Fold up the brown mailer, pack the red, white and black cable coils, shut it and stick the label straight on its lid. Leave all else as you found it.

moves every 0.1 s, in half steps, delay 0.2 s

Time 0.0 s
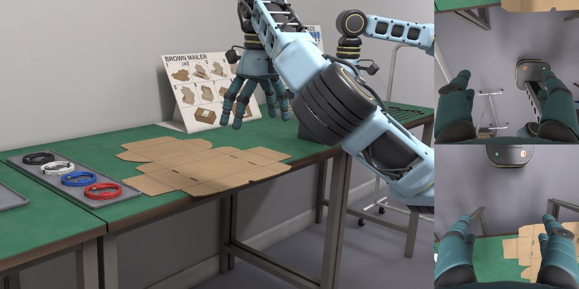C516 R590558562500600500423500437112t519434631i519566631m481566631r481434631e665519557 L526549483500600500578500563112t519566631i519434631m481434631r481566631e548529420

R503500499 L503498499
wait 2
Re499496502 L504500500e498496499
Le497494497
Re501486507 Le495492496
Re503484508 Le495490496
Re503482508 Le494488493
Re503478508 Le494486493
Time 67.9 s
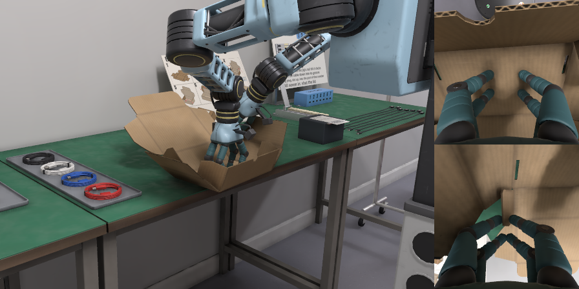C516 R517583596453581536436497423000t518490629i519507629m481505630r481493630e605499598 L514601552502600499430501428038t519526631i519472631m481470632r481528631e493512487

Rt500510494i500484490m500479488r500520488
Rt500517490i500474482m500470479r500529480
Ri500476484 Lt500502501r500508503
R502500494502500501500t500516492i500476485m500470480r500528481
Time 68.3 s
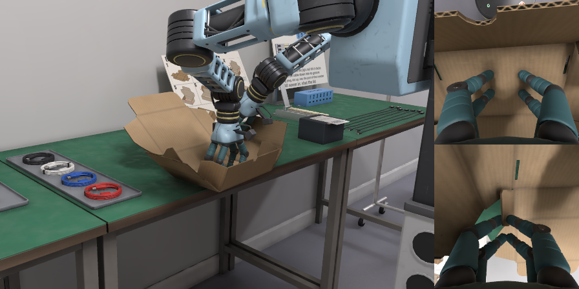C516 R517583596453581536436497423000t518491629i519505629m481505631r481495630e605499598 L514601553502600500430501428039t519527631i519472631m481471631r481529630e493512487

R510500476509500504500 Lt499502501m500493501
R518502458515500506500e493506497 Lt499503501
R523508449513500505500e493510497 Lm500494501r500508502
R526516452 Lt500502500
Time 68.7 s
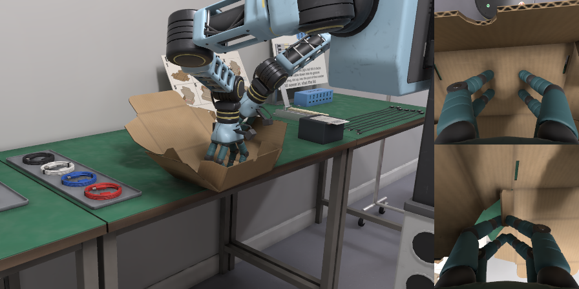C516 R518583594452579538436498423000t518491629i519505628m481504631r481495630e605499598 L514601553501600499430500428040t519527631i519472631m481471631r481529631e493512487

R527524461 Lt500502500r500507502
R528528468
R526530474 Lm500495501
R521530481
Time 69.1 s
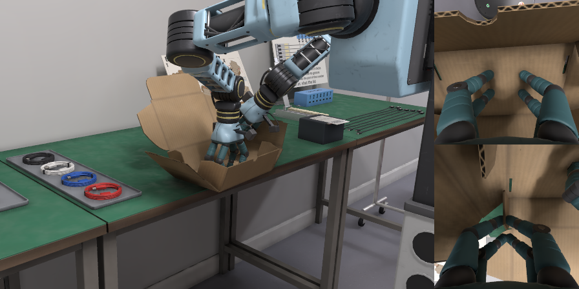C516 R522584587450576541436500423000t518492629i519504629m481504631r481495630e604502597 L514601553501600499430500428041t518529631i519472631m481471631r481529631e493512488

R515528485
R511524489
Lt501501500m500496501
Lr500507503
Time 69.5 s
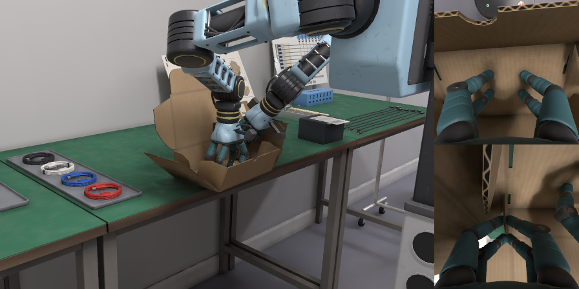C516 R525588584450576542436500423000t518491629i519504629m481504631r481495630e605504597 L514601553501600499430500428041t518529631i519472631m481471631r481529631e493512488

hold
hold
L490482487501492498500t500495500i500505500m500504500r500497501
L480446476503486499500m500505500r500495500
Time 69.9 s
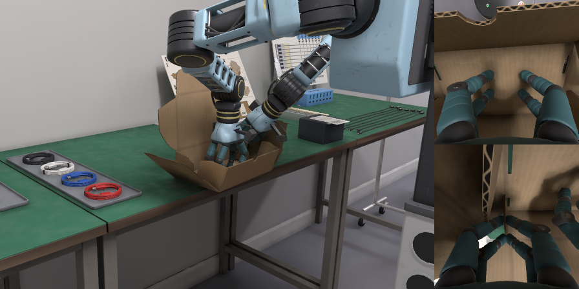C516 R526588584449575542436500423000t518491629i519504629m481504630r481495630e605505597 L514601552501600499430500428042t519529631i519472631m481470632r481528631e493512488

L465412464504484502500t499495500i500505500m500506499r500494499e452444448
L455396453504488502500t499495500i500504500m500506499e449434435
L445404438t500497499i500504499m500505498r500494498e450436423
L437418428t500493498i500511497m500512497r500488497
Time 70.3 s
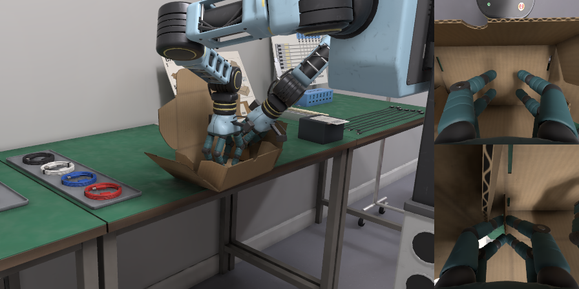C516 R525588584449575542436500423000t518491629i519504629m481503630r481495630e605504597 L510590548500600501435501424031t518524631i519477631m481475631r481523631e486506481

L431450417t500497499i500504499m500504499r500496499
L429482416t500494499i500509498m500508498r500492498
L445522434t500501501i500500501m500499501r500501501
L469552461i500496502m500497502r500505502
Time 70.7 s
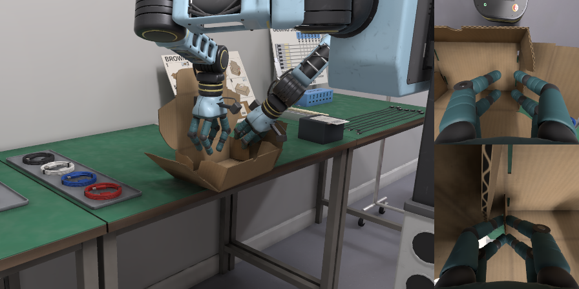C516 R525588584449575542436500423000t518491629i519504629m481503630r481495630e605504597 L500581536500600502436502423018t518518630i519484630m481483629r481515629e480499466

L487568484i500494502r500506502
L499566497t500497501i500501501m500502501r500499501
L508546512t500497500i500506499m500504499r500495499
L517524522t500496500i500504500m500504500r500496500e509510530
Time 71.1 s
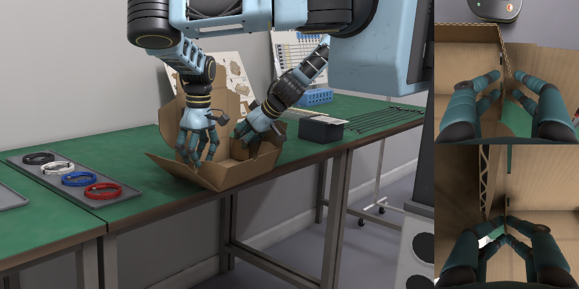C516 R525588584449575542436500423000t518491629i519504629m481503630r481495630e605504597 L495590531501600501436501423022t518519631i519482631m481481631r481518631e479503463

L516510524t500497499i500505499m500505499r500495499
L509502519t500492497i500511496m500512496r500489496
L504500512t500487494i500519491m500519491r500481491
Lt500487495i500519491m500519491r500481491
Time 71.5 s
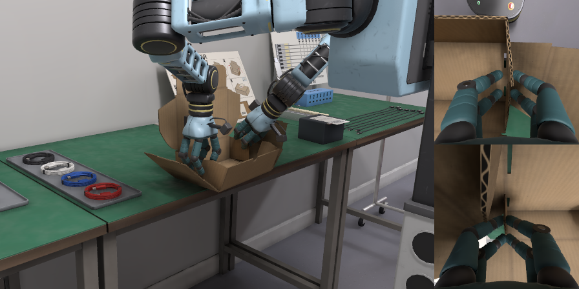C516 R525588584449575542436500423000t518491629i519504629m481502630r481495630e605504597 L498593534500600501436501423005t518512629i519491629m481490629r481510629e481505467

Lt500492497i500511495m500512495r500488494
Lm500512495r500488495
Lt500492497i500512494m500514494r500486493
L501502503m500514493r500485493
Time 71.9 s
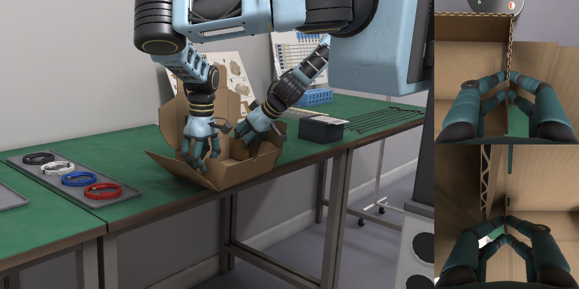C516 R525588584449575542436500423000t518491629i519504629m481503630r481495630e605504597 L497593535500600501436501423000t518509628i519495628m481493628r481507628e481505467

L502512505504500506500t500491496i500513493r500485492
L505522509510500513500
L509528510513500516500
L509536510514500519500
L509544510514498519500
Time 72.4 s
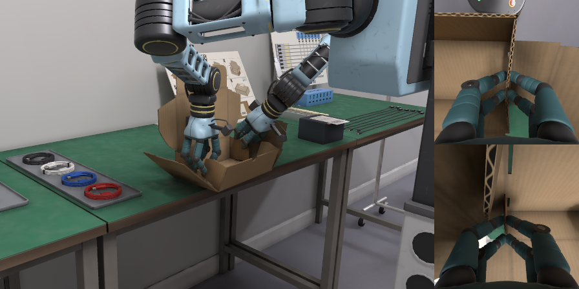C516 R526588584449575542436500423000t518491629i519504629m481503630r481494630e605504597 L498594536496600504436501423000t518509628i519495628m481493628r481507628e481505468

L507546509515498517500
L507540505511500511500
hold
hold
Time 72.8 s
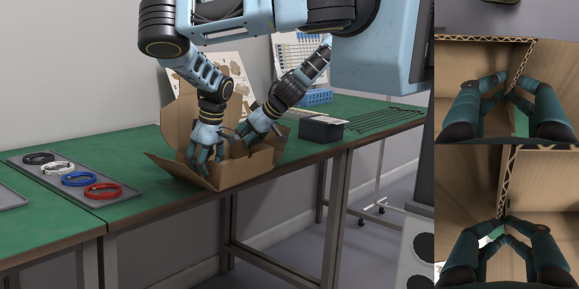C516 R526589583449575542437500423000t518491629i519504629m481503630r481495630e605505597 L499597538486598513437501423000t518508628i519494628m481492628r481505626e482507469

hold
L502526496498500499500
hold
hold
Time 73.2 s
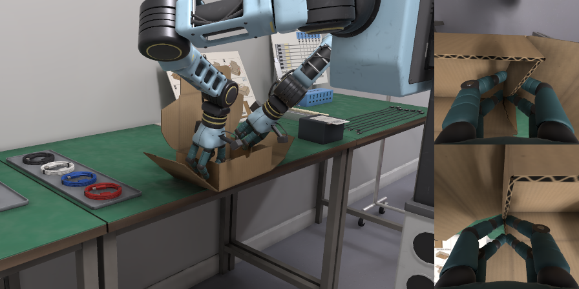C516 R526589583449575542437500423000t518491629i519504629m481502629r481495630e605505597 L499598539484598515436502423000t518508628i519494628m481492628r481505626e482507469

hold
hold
hold
hold
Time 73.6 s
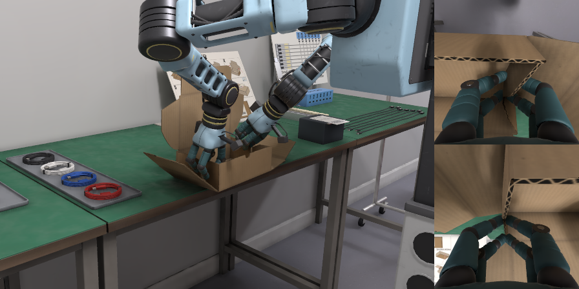C516 R526589583449575542437500423000t518491629i519504629m481503630r481494630e605505597 L499598539484597516437502423000t518508628i519494628m481492628r481505626e482507469

hold
hold
Rt500511495i499485492m500481489r500520489 Lt501488494i500519489m500521488r500482491
Rt500503499i500496498m500495498r500505498 Lt501483491i500526483m500528482r500476485
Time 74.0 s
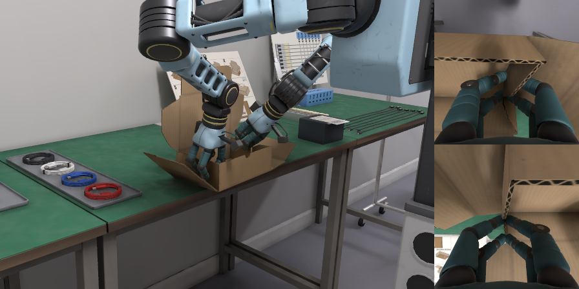C516 R526589583449575542437500423000t518491629i519504629m481503630r481494630e605505597 L499598539484597516437502423000t518508628i519494628m481492628r481505626e482507469

Rt500498500i500502500m500501500r500498500 Lr500475485
Rt500497500i500503500m500504501r500496500 Lt501483491m500528482
hold
hold
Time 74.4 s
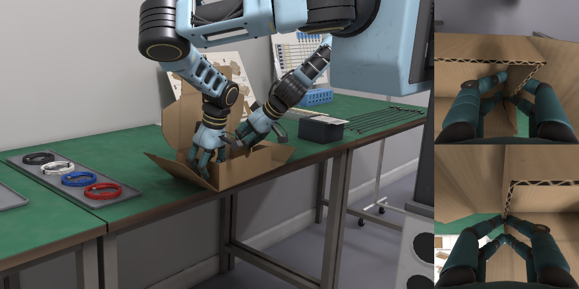C516 R526589583450576542437500423002t519488630i519506629m481503629r481491631e605505597 L499598539484597516436502423000t518508628i519495628m481492628r481505626e482508469

R500494504495502496500t500492501i500510501m500516502r500490501
R506456500483502489500t500479501i500523502m500533502r500478501
R515418500470502483500t500479501i500526502m500541500r500476501 L500520496
R530394502459500479500t500485500i500521501m500524500r500481500 L500518496
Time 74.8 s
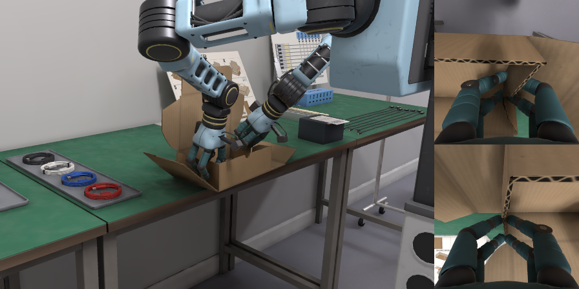C516 R526588584452578540436499423019t519480631i519515630m481515631r481483631e606503598 L499598539484597516436502423000t518508628i519495627m481492628r481505626e482508469

R542390509455498477500t500493500m500508500 L498514495498500499500
R555396523453496478500 L499512493
R563408537451494482500 L497508492499500502500
R567432547450492486500m500498500 L497506492
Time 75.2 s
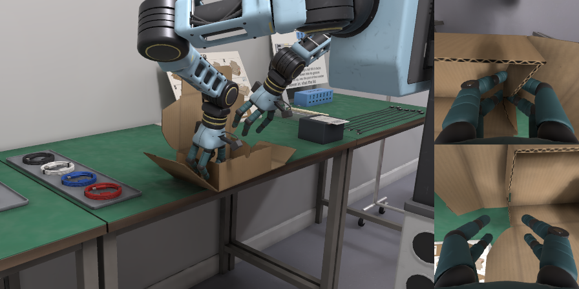C516 R533571585462590521435490424054t519465631i519535631m481538631r481465631e617490601 L499598539484597516436502423000t518508628i519495628m481492628r481505626e482507469

R563458552447490491500i500501500 L497504492
R556482553447490497500
R549500553448488505500
R545514553449488507500e544528494 L498506495
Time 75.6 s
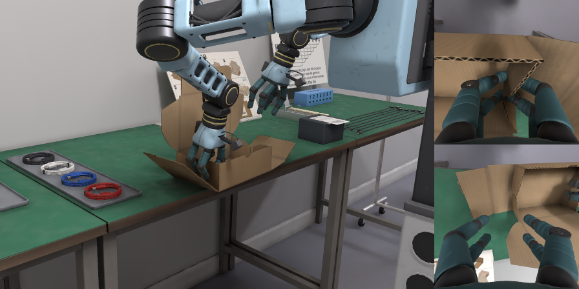C516 R542563592467594498437476426055t519464631i519536631m481536631r481464631e634488602 L499597538483597516436501423000t518508628i519495628m481492628r481505627e481507468

R546524556452490510500
R552536563453490513500
R558552569460492514500
R561576573472494510500
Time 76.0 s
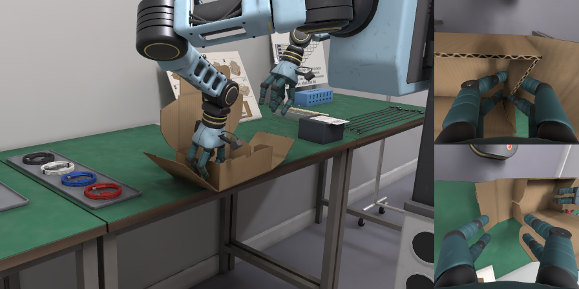C516 R550566600465589470443454432056t519464631i519536631m481536631r481464631e640493601 L499597538483597516436501423000t518508628i519495628m481491628r481505627e481507468

R556584564
R539564542
hold
hold
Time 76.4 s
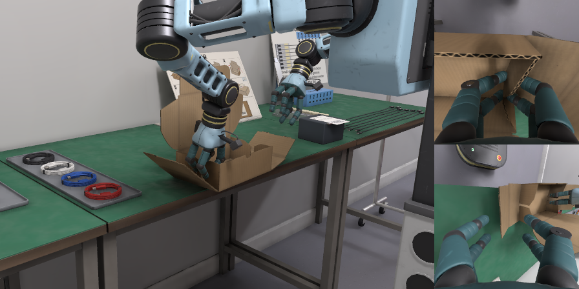C516 R560578612462580454448441438056t519464631i519536631m481536631r481464631e640501600 L499597538483597516436501423000t518508628i519495628m481491628r481505627e481507468

hold
hold
hold
R499500497
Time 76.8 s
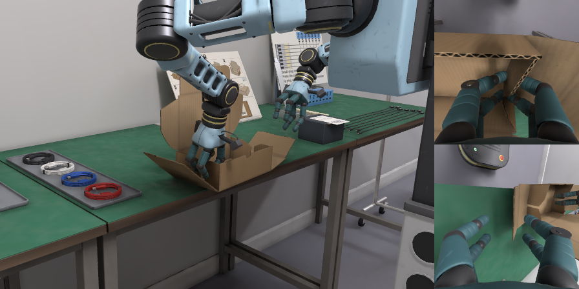C516 R561580613462581455448441438056t519464631i519536631m481536631r481464631e640501600 L499597538483597516436501423000t518508628i519495628m481491628r481505627e481507468

hold
R498500495
hold
R498500495 Lm500529481r500475483
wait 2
R499500497t500501500i500499500m500499500r500501500
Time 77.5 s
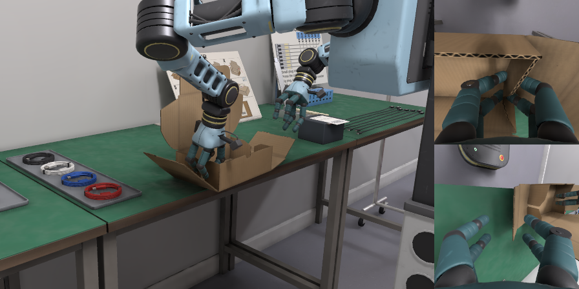C516 R561580612462581455448441438056t519464631i519536631m481536631r481464631e640501600 L499597538483597516436501423000t518508628i519495628m481491628r481505627e481507468

R504508502496500505500t500512500i500488500m500488500r500512500
R506518507490500509500
R509530510486500512500t500512500i500488500m500488500r500512500
R507538509486500514500t500503499i500495499m500496499r500505499
R504548506489500511500t500511497i500483495m500484495r500517495
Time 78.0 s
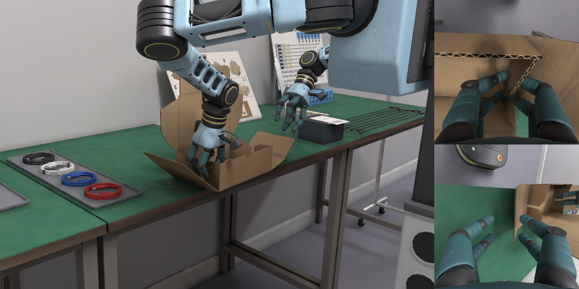C516 R561582613459577452450437441034t519476631i519526631m481526631r481474631e639504600 L499597538483597516436501423000t518508628i519495628m481491628r481505627e481507468

R502554501492500508500t500503499i500495499m500496499r500505499
R494556493t500511497i500483495m500483495r500517495 L498506495502500501500
R489554485497500501500t500497502i500503502m500503502r500497502 L498506495501500503500
R482544475t500505499i500491498m500492498r500509498 L498506495503500503500
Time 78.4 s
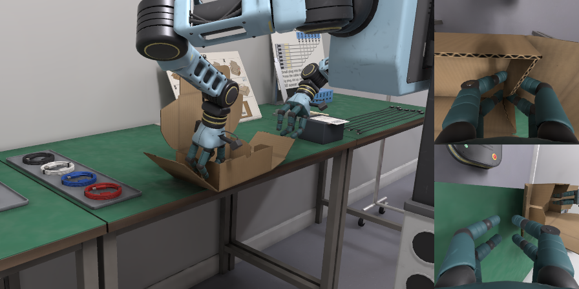C516 R562590614455572447454431444016t519483629i519515629m481516629r481485629e635510599 L499597538483597516436501423000t518508628i519495628m481491628r481505627e481507468

R477530471t500495502i500508503m500507503r500492503 L498506495502500505500
R474516468i500507502m500506502
R476504468
R479492472 L500506496
